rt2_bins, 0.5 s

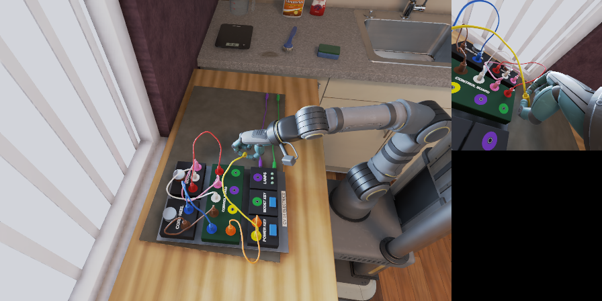R 462 66 1028, 23 6 -97, 95 -24 21, 2, tips 15 29 90, 15 48 92, 5 37 53. Base. Camera 448 507 1623, 9 -61 -79, -99 -14 -1

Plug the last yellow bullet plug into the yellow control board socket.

0 131 169 139 188 114 97 254 128 128 128 128 128 128 128 128 128 128 128 128
